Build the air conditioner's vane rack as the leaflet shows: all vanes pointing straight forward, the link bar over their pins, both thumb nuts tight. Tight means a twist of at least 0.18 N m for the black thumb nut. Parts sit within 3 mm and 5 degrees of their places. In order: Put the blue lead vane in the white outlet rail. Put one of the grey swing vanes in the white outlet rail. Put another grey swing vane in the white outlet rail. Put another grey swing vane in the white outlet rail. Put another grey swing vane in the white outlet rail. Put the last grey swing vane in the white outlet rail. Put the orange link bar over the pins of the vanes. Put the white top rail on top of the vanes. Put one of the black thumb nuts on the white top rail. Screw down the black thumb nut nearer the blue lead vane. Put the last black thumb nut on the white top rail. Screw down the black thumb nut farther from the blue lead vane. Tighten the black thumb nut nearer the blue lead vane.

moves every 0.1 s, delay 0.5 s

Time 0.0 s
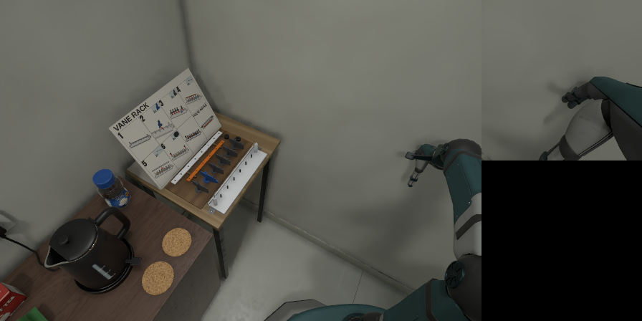C552 R642669370500600500549500587096t515488623i521606624m504606625e589600268

hold
Rm500498500
Ri498500500m500481499
Ri496500500m500456485
Ri495500500m501446462
Rm502461457
Ri498500500m502484470
Rm501496488
Rm500499494
Rm500500495
R500499500m500500497
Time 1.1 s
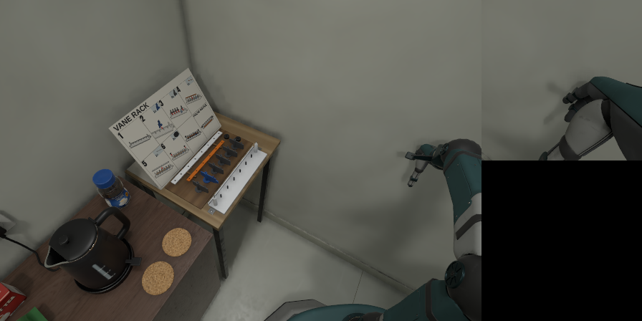C552 R642669370500600500549500587080t515488623i517606624m505560608e589600268

R500496500e500496500
R500492500e500492500
R500489500e500488500
R500486500e500485500
R500482500e500481500
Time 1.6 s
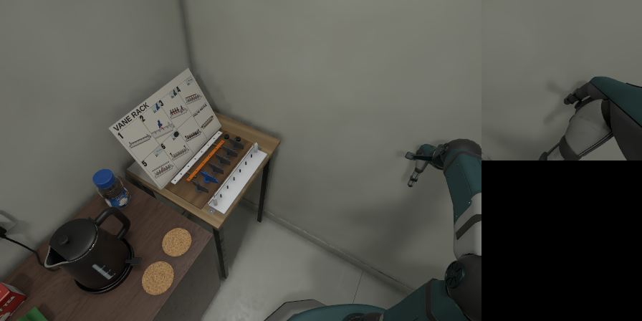C552 R642669370500600500549500587072t515488623i516605624m506544576e589600268

R500479500e500479500
R500476500e500479500
R500474500e500479499
R500476500e500479499
R500478500e500479500
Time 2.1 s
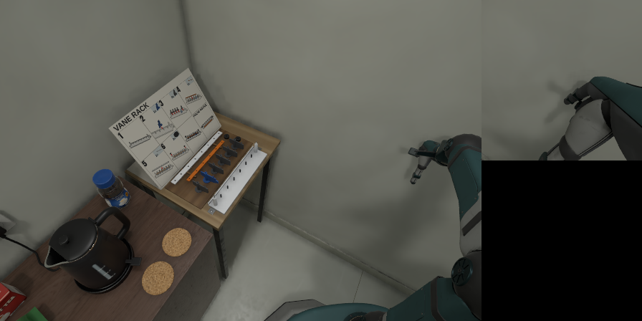C552 R642664370500600500549500587072t515488623i516606624m506544575e589595267

R500479500e500479500
R500479500e500479500
R500479500e500479500
R500480500e500479500
R500480500e500479500
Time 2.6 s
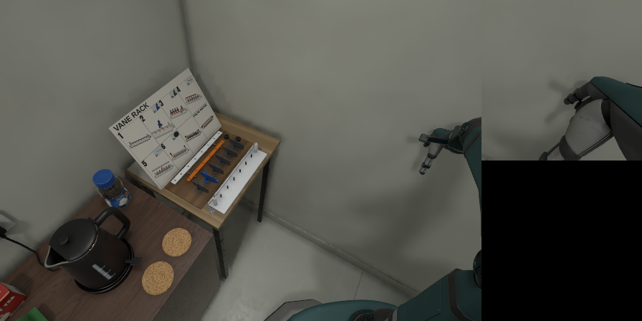C552 R642651370500600500549500587072t515488623i516606624m506544575e589583267

R500479500e500479500
R500479500e500479500
R500479500e500479500
R500479500e500479500
R500480500e500479500
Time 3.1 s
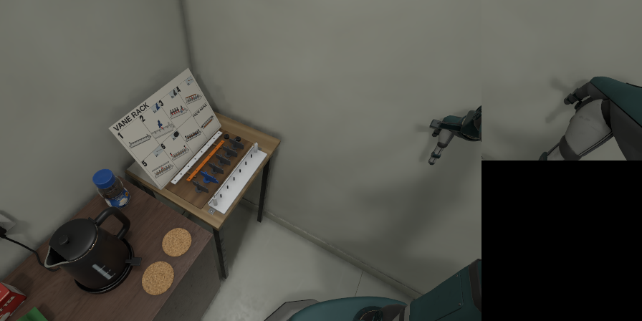C552 R642640370500600500549500587072t515488623i516606624m506544575e589572267

R500479500e500479500
R500479500e500479500
R500479500e500479500
R500480500e500479500
R500479500e500479500
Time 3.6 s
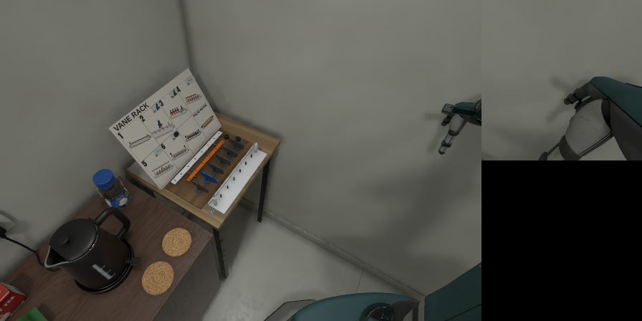C552 R642628370500600500549500587072t515488623i516606624m506544575e589560267

R500478500e500479500
R500480500e500479500
R500480500e500479500
R500478500e500479500
R500479500e500479500
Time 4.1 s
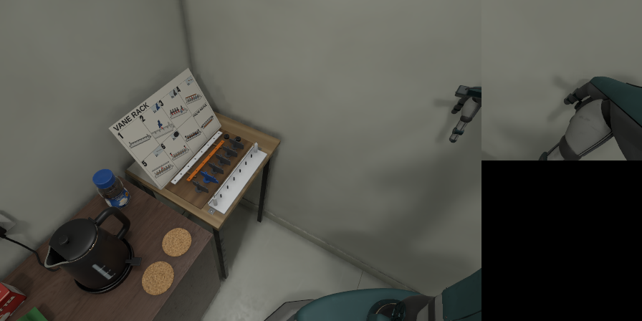C552 R642617370500600500549500587072t515488623i516606624m506544575e589549267

R500479500e500479500
R500479500e500479500
R500480500e500479500
R500479500e500479500
R500479500e500479500
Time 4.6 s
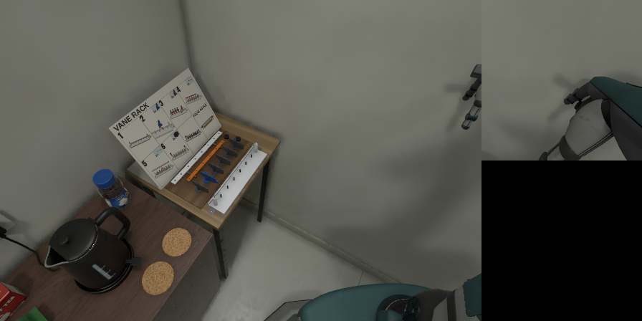C552 R642605370500600500549500587072t515488623i516606624m506544575e589537267

R500480500e500479500
R500482500e500479501
R500485500e501479501
R500489500e500485501
R500493500e500492500
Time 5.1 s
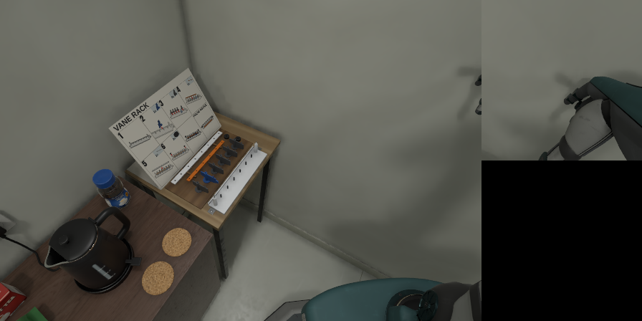C552 R642594370500600500549500587072t515488623i516606624m506544575e589525267

R500496500e500497500
hold
hold
R488509501502501501500t500502501i500498501
R476520501505502503500t500512501i500489501
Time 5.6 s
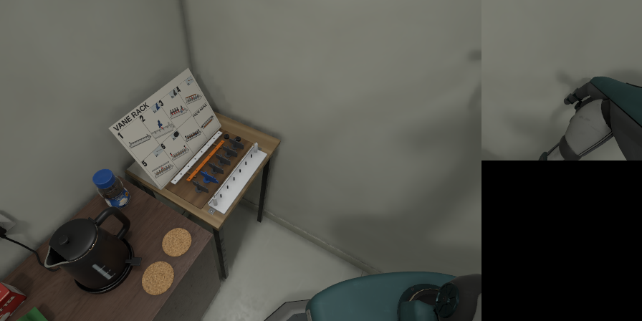C552 R642585370500600500549500587072t515488623i516606624m506544575e589515268

R467527500506502504500t500512501i500488501
R461531501507502505500t500512501i500487500
R460533502508502506500t500507499i500488500
R460533502508502507500t500506499i500487500
R459533502507501507500t500509499i500487500
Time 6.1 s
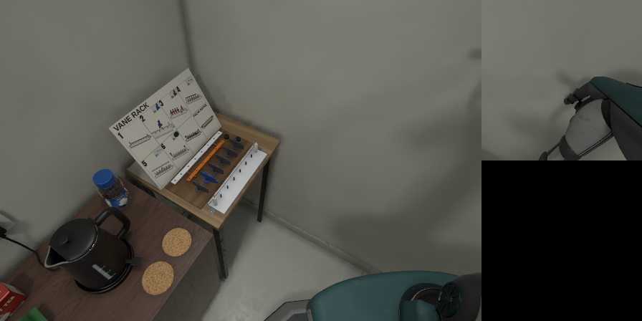C552 R640586371499600501549499587072t515488623i516605624m506544575e588514267

R459533502507500507500t500510500i500488500
R459533502507500508500t500511500i500488500
R459533502507500509500t500511500i500489500
R459533502506500509500t500509500i500495500
R459533502506499509500t500510500i500497500
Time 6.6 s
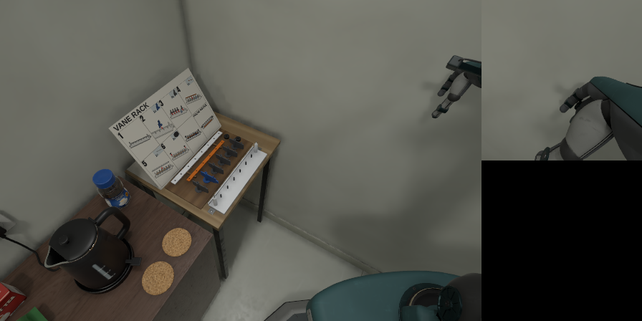C552 R620602372490598515553493584044t515504625i516583625m506544575e586514264

R459534502506499509500t500502499i500496499
R459534502506499510500t501514496i502483495m500500497
R458534502505499510500t500504499i500497499m500500499
R458534502505498510500t501514497i501490497m500500498
R459534502505498511500t499498502i498509503m500500502
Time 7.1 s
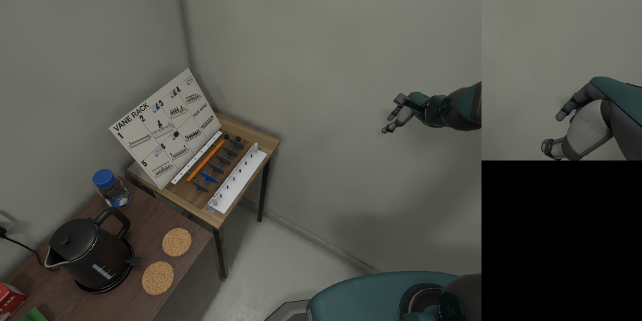C552 R599620373476593527555490583020t515520625i516566625m506544575e586514271

R459534503505498511500t500502500i500500501m500500501
R459534503504498511500t499494502i499509502
R460535502503498512500
R460534502503498512500
R462532502503498511500
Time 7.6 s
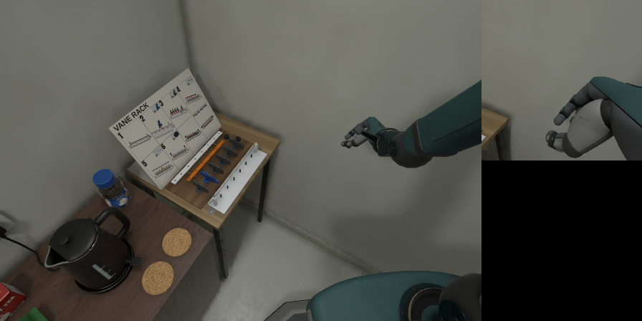C552 R577639374460584536555491583003t516532622i516556623m506544573e584520291

R469527501502498509500
R478519501501499507500
R489509501
R496503500
hold
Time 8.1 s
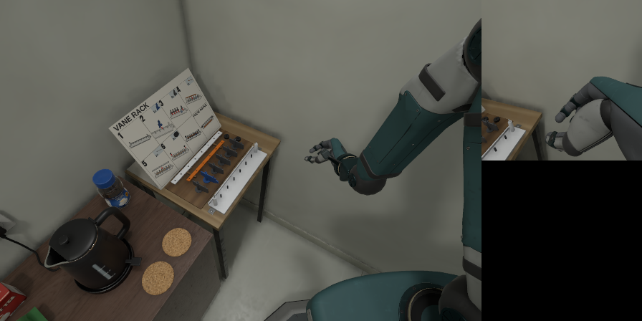C552 R555657376442571540553496584010t515529624i516564625m506544574e574536315

hold
B501500499
B509500491
B523500479
R501501503 B533499470
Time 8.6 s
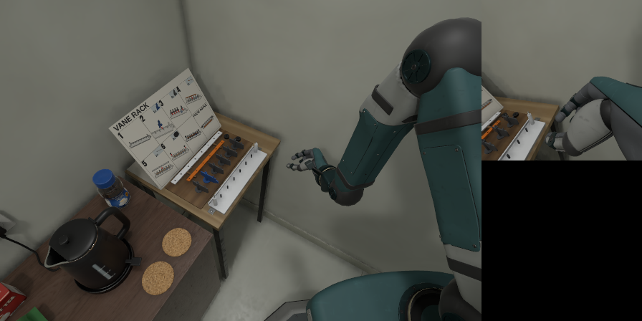C552 R544665376435564540552500585011t515529624i516565625m506544574e567546323

B532499471
B521500481
R499498496 B509500499
R499497495501500500500 B507500517
B514500536
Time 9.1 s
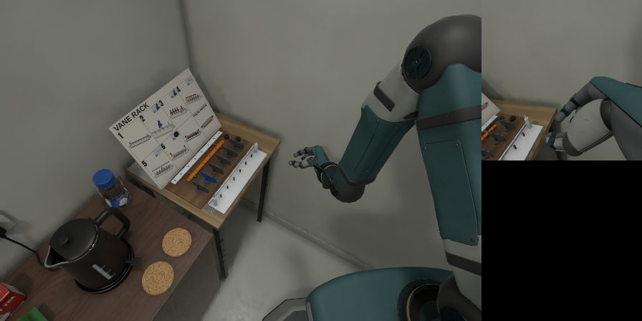C552 R548665381436564542554500584011t515529624i516565625m506544574e569546328

R499502503 B522501551
B527501561
B529502563
R500499498500500500500 B527501561
B523501552
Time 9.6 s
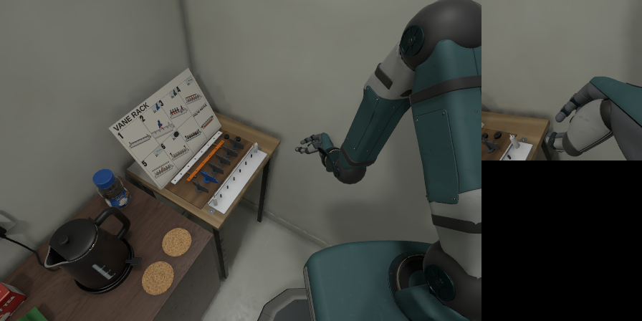C552 R553665393437564544557500582011t515529624i516565625m506544574e572546339

B517501539
B510500522
R501499500
R502499500
hold
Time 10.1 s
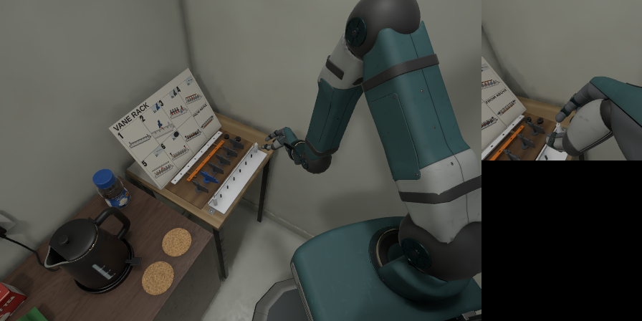C552 R522665397429564529538500592011t515529624i516565625m506544574e553546349

hold
hold
R489506500500497500500
R476512500500495499500
R467516500499493498500
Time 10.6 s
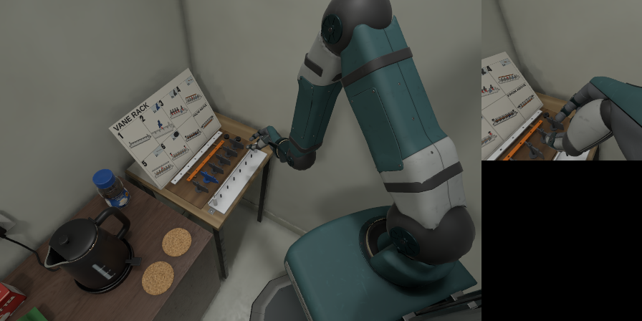C552 R512665397427564524531500595011t515529624i516565625m506544574e546546351

R463518499499492498500
R462518499500492498500
R462518499500492498500
R462518499500493498500
R462519499499493498500
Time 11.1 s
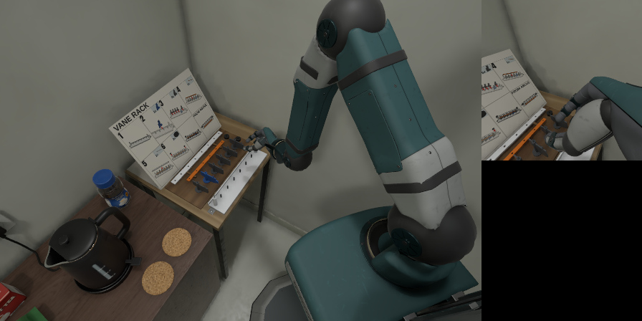C552 R507668397427565521528500596011t515529624i516565625m506544574e543548351

R462518499499493498500
R463517498500493499500
R471514499500495499500
R480510500500497499500
R490504500500498500500
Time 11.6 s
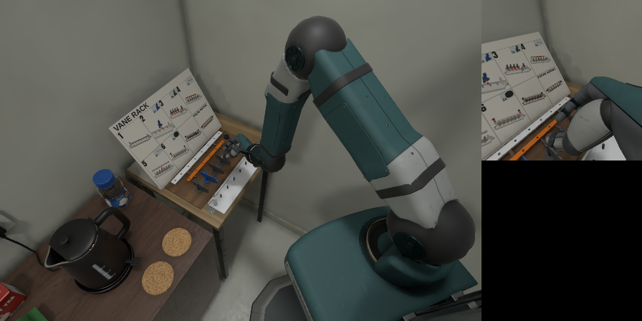C552 R486678397427568510513500599011t515529624i516565625m506544574e532558351

R497501499
hold
hold
R502510500
R503521499
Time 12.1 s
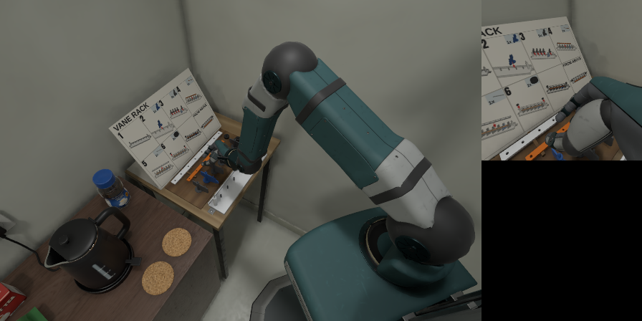C552 R469686396428570502503500600011t515529624i516565625m506544574e524567350

R503527498500500500500
R503527499
R503525499
R502522499t500505500i500496500
R501520500
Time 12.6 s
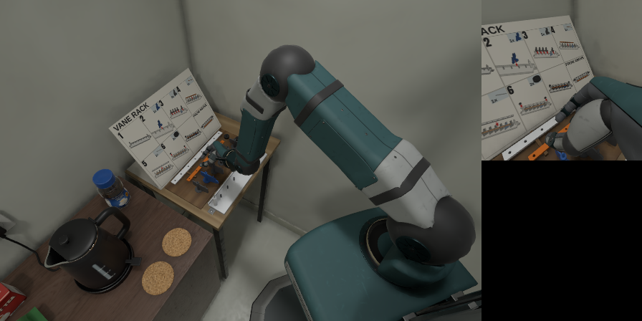C552 R468688396428570501502500600011t515529624i516565625m506544574e523569350

R501516500t500505500i500496500
R501509500t500504500i500496500
Rt500504500i500496500
Rt500504500i500495500
Rt500502499i500498499
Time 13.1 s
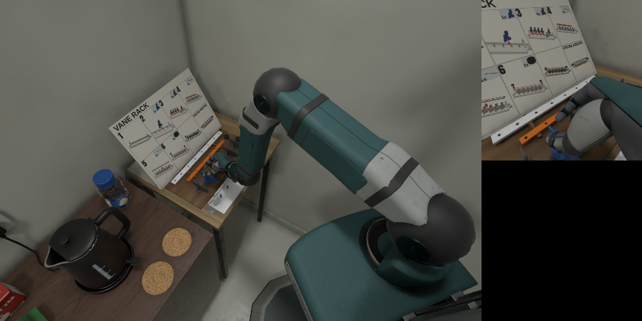C552 R469702395428570501502500600009t515530624i516564625m506544574e520582353

R500499501t501506498i501494498m500500498
R500492501m500500497
R501483500t501507498i501493498m500500497
R502473500500500500500t500507498m500500497
R504468502500501500500i501494498m500500497
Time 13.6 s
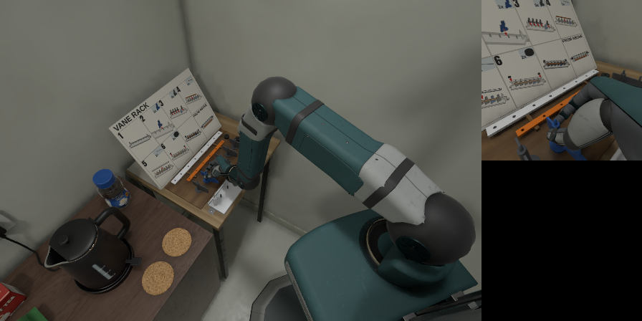C552 R470707395428570501502500600001t515535625i516559626m506544574e520586354

R514474506500503500500m500500497
R525483511500505500500
R532491515500507500500t501507498m500500497
R536498516500508500500
R537500517500508500500
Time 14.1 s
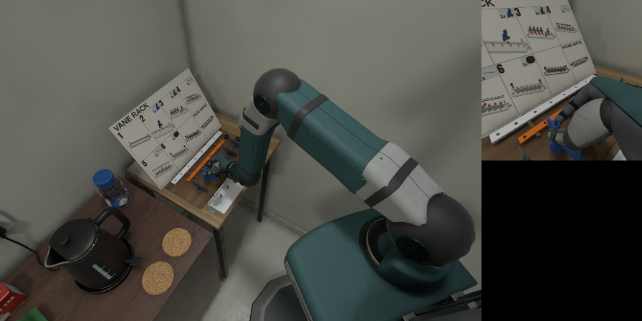C552 R470700395428570502502500600000t515536624i516558625m506544571e521579353

R536500517500508500500
R537500517500508500500m500500498
R537501517500508500500
R536505516500508500500
R533510514500507500500
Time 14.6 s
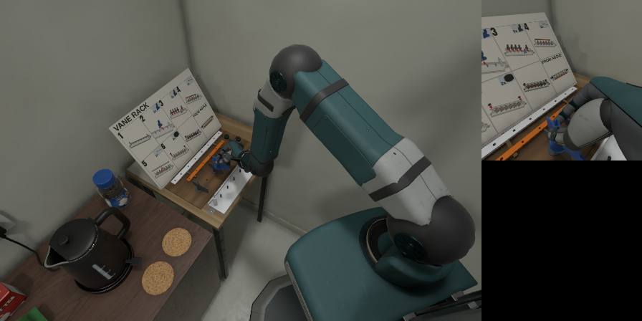C552 R484691401429570509512500599000t515536624i516558625m506544566e529570356

R522516510500505500500
R510519505
R503513502
hold
R502500500
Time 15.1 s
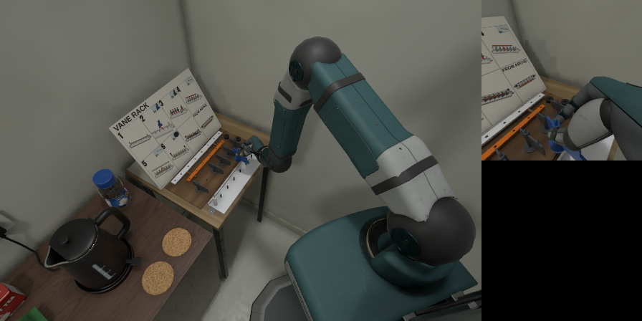C552 R503692410431569519527500596000t515536624i516558625m506544564e539571362

R501500500
R500501500
R500506500499499498500
R501510499499498497500
R500512500498497495500
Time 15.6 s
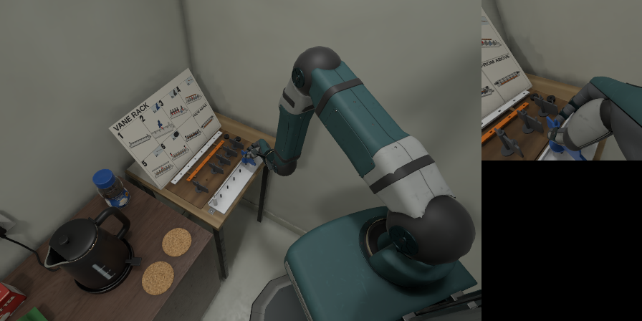C552 R509699413432569523532500595000t515536624i516558625m506544564e542577366

R499510501498496492500
R499507501498493489500
R499503501497491487500
R498501501497490486500
R499500501497490488500t501505499i501496499
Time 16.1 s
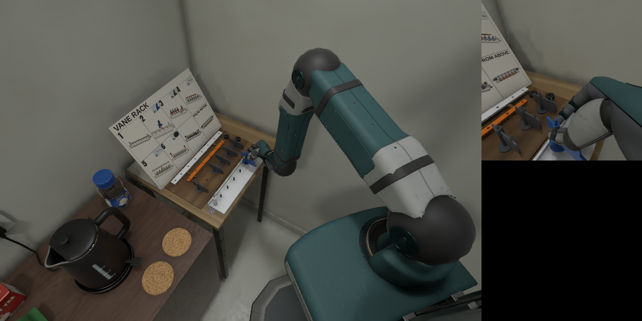C552 R509702413433571521531500595000t515536624i516558625m506544564e541579366

R499500501498494492500t500502500i500499500
Rt500499500i500501500
Rt499497500i499503500
Rt499495500i499505500
Rt499494500i499506500m500499505
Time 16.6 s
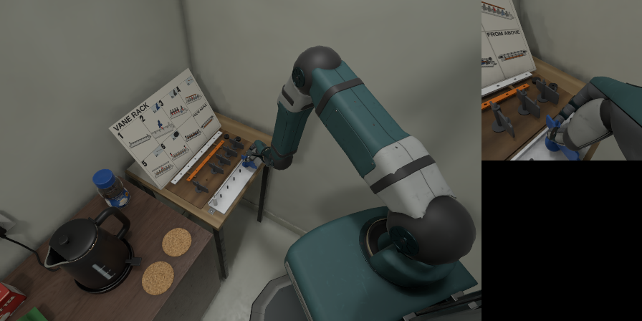C552 R509705413447584509517500599000t516536624i516558625m506544564e541576366

Rt500496500i500504500m500500504
Rm500500503
Rm500500502
Rm500500502
Rm500500502
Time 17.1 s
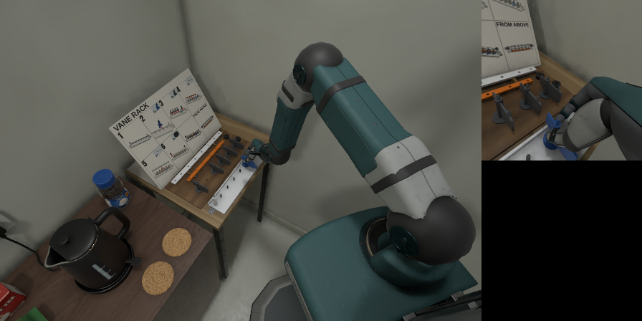C552 R509706413453588505512501599005t515533625i515561625m507544564e541575365

Rm500500502
R502499499m500500502
R509499494500501500500m500500502
R517500489500502500500m500500502
R518501489500503500500m500500502
R514502492m500500502
R509502499500502500500
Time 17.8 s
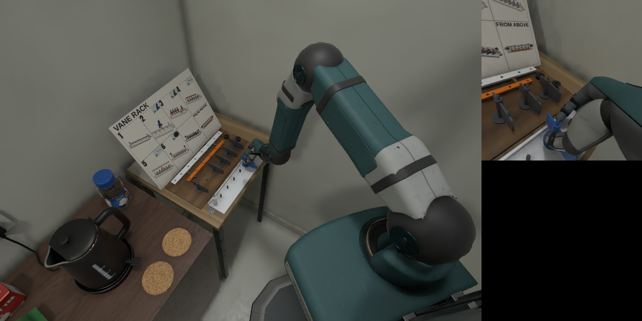C552 R509706413453588505512501599011t515529625i516565626m507543571e541575365

R506501504
R503500504500501500500
hold
hold
R500495498
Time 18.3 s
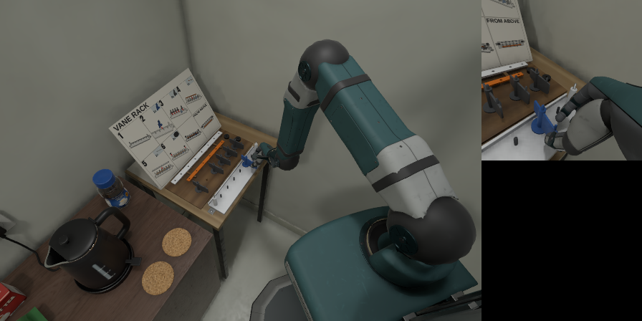C552 R516706409453588507515501599011t515529625i516565626m507543574e544574366

R498489496
R491486493500499502500
R483487491501498503500
R472493487502497505500
R463498483502496507500
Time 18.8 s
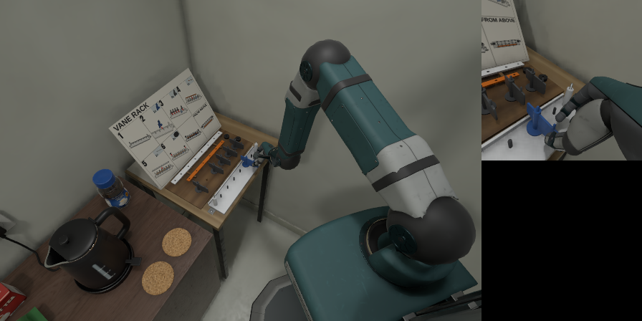C552 R518706410453588507517501599011t515529625i516565626m507543574e545574367

R459501480501496508500
R458501480501496508500
R458500480501495509500
R458501480501495509500
R459501480501495509500
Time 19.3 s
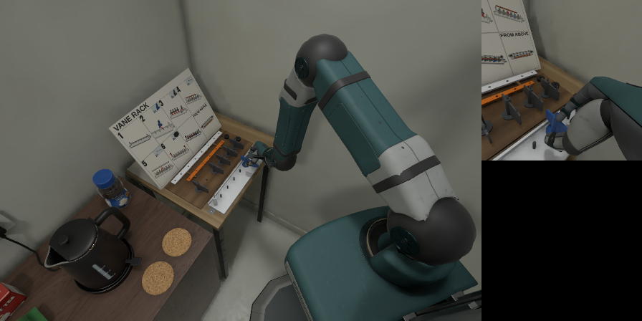C552 R508700405447585507513500599011t515529625i516565626m507543574e541570363

R459501480500495509500
R459501480499496509500
R461501481499496508500
R468500485500496507500
R477500489500497505500
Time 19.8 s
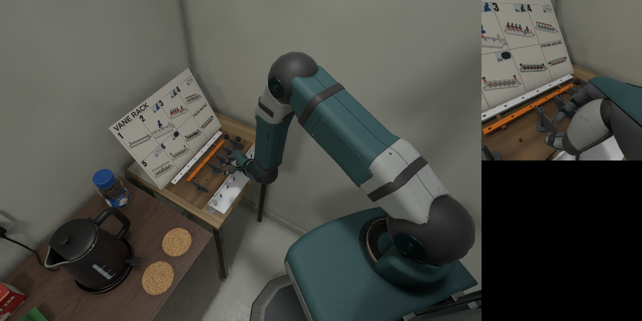C552 R485700394435576504505499600011t515529625i516565626m507543574e528575357

R488500494
R496500497499500501500
R499500499
hold
R500501500
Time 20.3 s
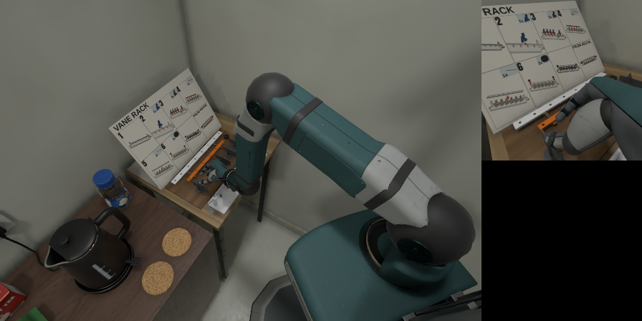C552 R465700385425566499498499600011t515529625i516565626m507543574e517581349

R500506500
R500513500t500506500i500495500
R500516500
R500513501t500506500i500494500
R501508500t500505500i501494500
Rt500505500i501494500
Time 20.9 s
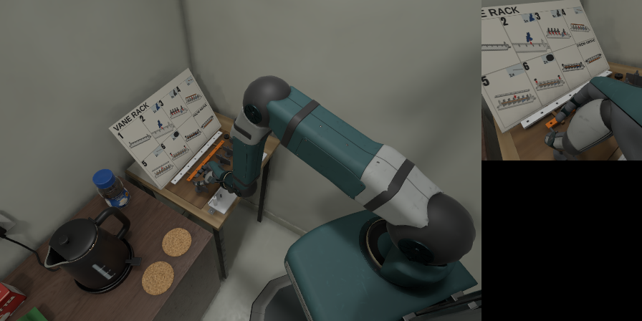C552 R463701384424564497497500600011t515529625i516565626m507543574e515582348

Rt499502499i500498499
Rt500506498i501494498m500500499
R500499500t500507497i501493497m500500497
R500493500t500508498i501492498
R501486500m500500497
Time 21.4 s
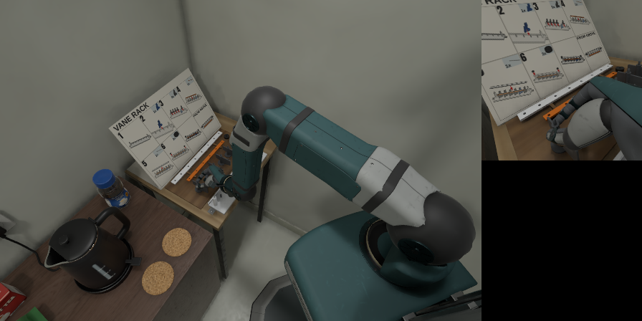C552 R463707384424564497497500600002t516535625i516559626m507543574e515588349

R507482497m500500497
R515483493500501500500m500500497
R524489490500502500500
R530496487500502500500m500500497
R532500485500503500500
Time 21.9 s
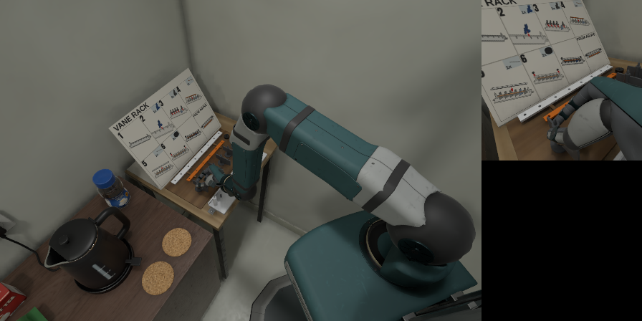C552 R463705384424565497497500600000t515536625i516558626m507543571e515587349

R531500486500503501500
R526500488m500501498
R519501491500502500500
R510501495
hold
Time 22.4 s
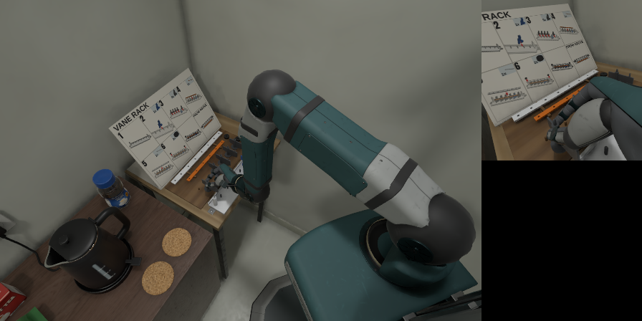C552 R475699379424565500500500600000t515536625i516558626m507544567e517579349

hold
hold
R500506500
R499512499
R499515499
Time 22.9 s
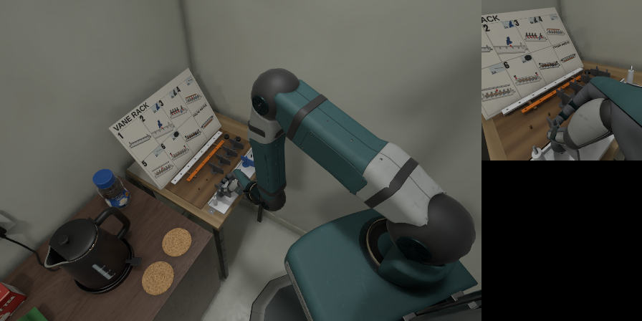C552 R485699374423564503504500600001t515536625i516558626m507545565e520580352

R500514500500500499500t501506498i501495498
R500508500t500502499i500498499
R500502500500500500500t500499500i500501500
Rt500497500i500503500
Rt500495500i500505500
Rt500493500i499508500m500500502
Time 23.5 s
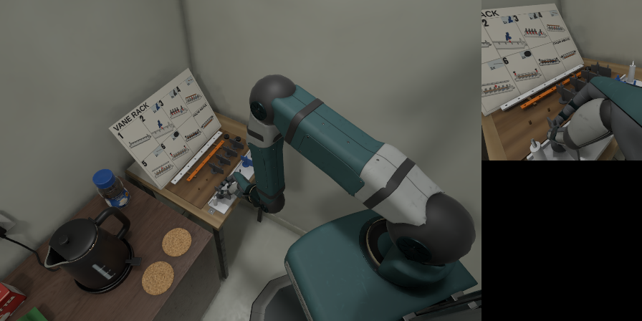C552 R485704374423564502503500600001t515536625i516558626m507545565e519585352

Rt500495500i499505500m500499507
Rt500498500i500502500
Rm499501504
Ri500499500m499500502
Rm500500502
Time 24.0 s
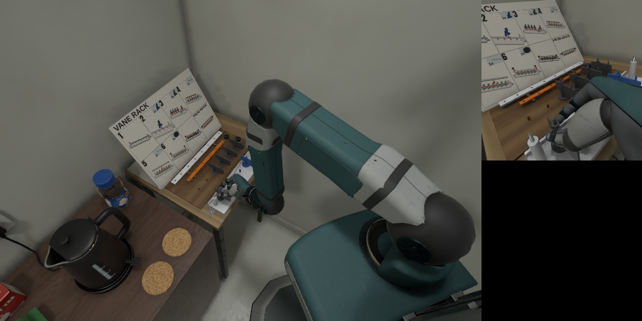C552 R485706374424565502503500600005t515533625i516561626m507545565e518587352

Rm500500502
R502500499m500500502
R511501494500501500500
R520501489
R519501492500502500500
R513502497500502500500
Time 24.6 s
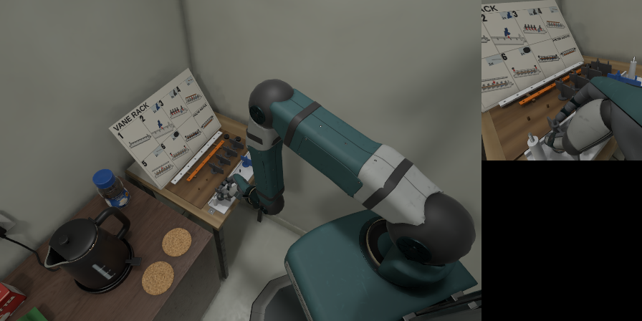C552 R485706374424565502503500600011t515528625i515565626m506544573e518586352

R507502500
hold
hold
R500500500
R500499500
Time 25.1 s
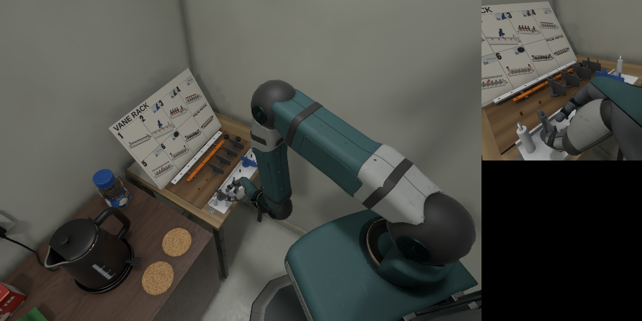C552 R492706371424565504505500600011t515528625i515565626m506544574e520588354

R499495498
R498490498
R496483504
R493480513500501500500
R489487525500501499500
R484495535500502498500
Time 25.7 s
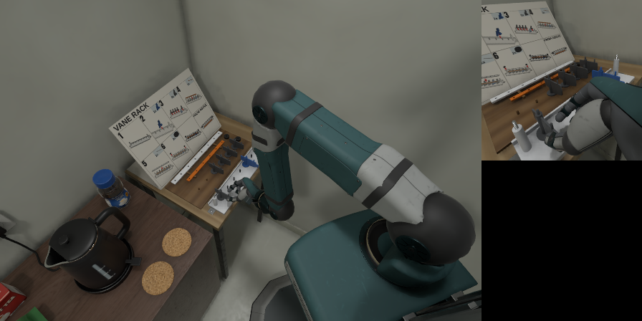C552 R493706371424565504506500600011t515528625i515565626m506544574e520588354

R482499540500502497500
R482499541
R483499541500502498500
R484500540500501497500
R486502535500501497500
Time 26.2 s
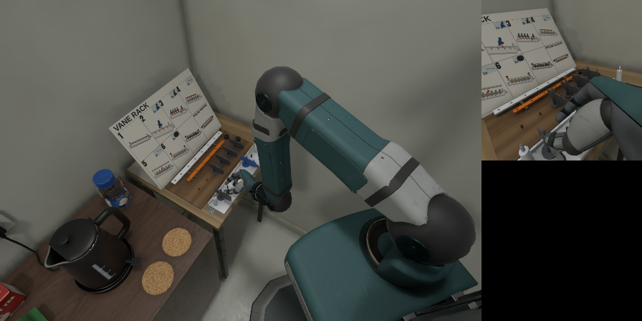C552 R490699376424565505507500600011t515528625i515565626m506544574e522580354

R489504527
R495503516
hold
hold
hold
